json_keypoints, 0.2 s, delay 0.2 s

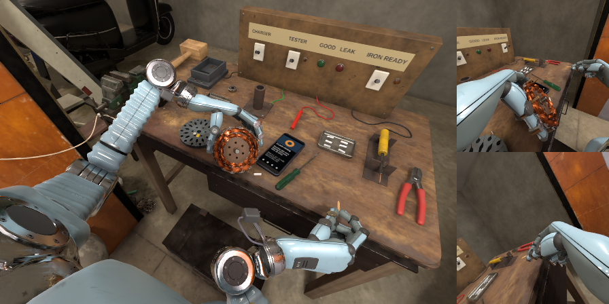R 422 -71 816, 96 6 -28, 11 -98 14, 0, tips 18 81 126, 19 97 127, 6 71 80, -10 64 58, -22 63 51. L 484 207 823, -44 -37 -82, -67 74 3, 108, tips 16 -21 126, 25 -155 127, 7 -150 128, -11 -147 122, -27 -149 106. Camera 155 39 1224, 56 32 -76, 50 -87 0
{"right": {"points": [306.9, -78.5, 849.8, 420.7, -61.1, 814.5, 422.8, -80.8, 817.3], "thumb": [17.8, 81.4, 125.8], "index": [18.6, 96.5, 127.1], "middle": [6.5, 71.1, 80.1], "ring": [-9.6, 64.5, 57.7], "little": [-22.2, 62.9, 50.9]}, "left": {"points": [536.8, 251.7, 921.6, 441.0, 254.7, 825.1, 526.8, 159.8, 821.8], "thumb": [15.5, -21.2, 126.0], "index": [25.0, -155.3, 126.8], "middle": [6.6, -150.4, 127.9], "ring": [-11.3, -146.9, 122.0], "little": [-27.3, -149.2, 105.9]}}

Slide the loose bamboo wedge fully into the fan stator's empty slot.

{"right": {"points": [313.8, -53.6, 865.0, 422.2, -25.5, 820.8, 427.8, -43.4, 827.8], "thumb": [16.2, 90.8, 122.6], "index": [19.5, 86.2, 123.4], "middle": [7.2, 69.8, 76.4], "ring": [-9.8, 64.8, 57.6], "little": [-21.1, 62.0, 51.5]}, "left": {"points": [536.9, 251.2, 920.4, 443.6, 251.5, 823.9, 524.4, 162.2, 820.6], "thumb": [15.6, -34.8, 129.1], "index": [23.4, -135.6, 132.4], "middle": [6.6, -139.9, 129.5], "ring": [-11.4, -146.6, 122.1], "little": [-27.2, -149.6, 106.2]}}
